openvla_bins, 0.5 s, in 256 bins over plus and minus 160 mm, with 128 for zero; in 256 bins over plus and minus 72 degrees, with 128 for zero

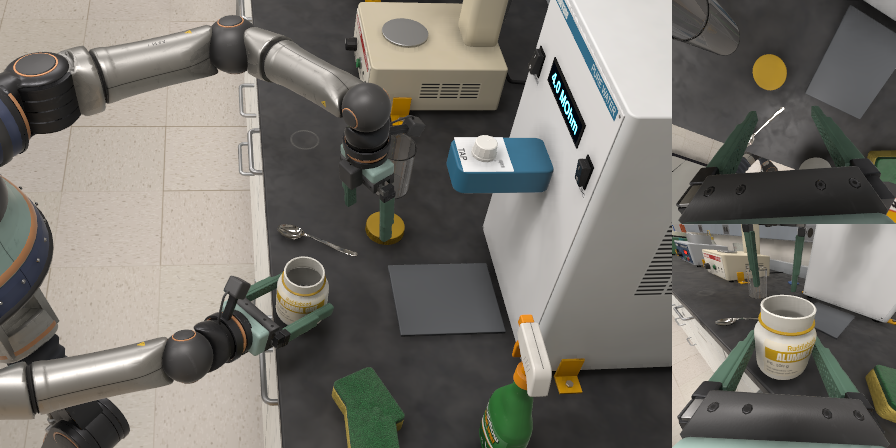R -47 105 1338, 65 -30 70, 72 54 -43, 75. L 50 -13 1415, 3 64 76, 58 61 -54, 80. Camera 1099, 9 -69 -72

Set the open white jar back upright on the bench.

128 128 128 128 128 128 206 83 142 49 138 146 126 255
